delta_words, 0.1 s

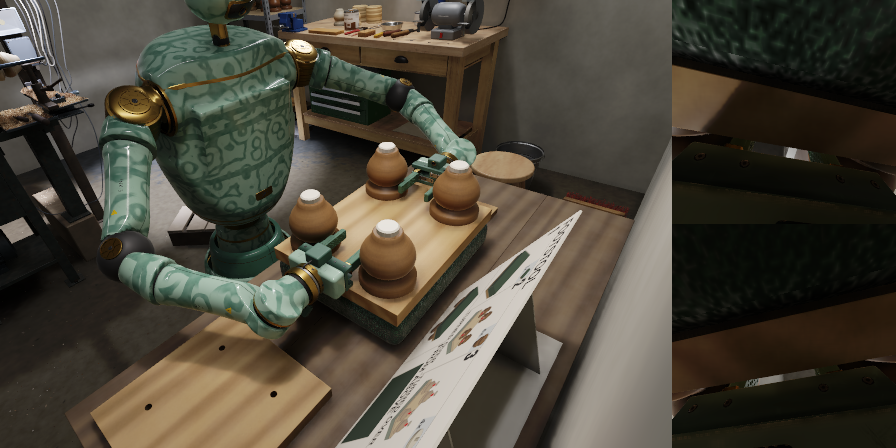R 2 462 581, 65 -1 76, -76 0 65, 56. L 147 462 752, -65 1 -76, 76 0 -65, 56. Base. Camera 568, -4 58 81, 100 7 0

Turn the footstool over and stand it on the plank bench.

R right 1 up 6 tipaway 0 open 9 L left 1 up 6 tipaway 0 open 8 B500500500
